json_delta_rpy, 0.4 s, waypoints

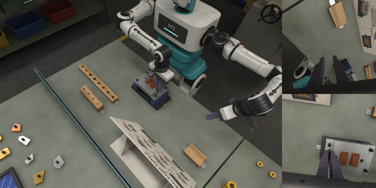R 369 146 140, 0 0 -100, -1 -100 0, 6. L 340 449 208, 0 -42 -91, 94 -31 14, 26. Base. Camera 869 543 983, -39 -42 -82, -74 67 1

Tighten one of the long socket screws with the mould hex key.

{"right": {"position": {"x": 2.4, "y": 0.9, "z": -1.5}, "rotation": {"roll": 0.0, "pitch": -0.4, "yaw": 0.1}, "grip": 0.00}, "left": {"position": {"x": -0.4, "y": -0.9, "z": 0.6}}, "base": {"forward": 0.1, "left": 0.0, "turn_left": 0.0}}
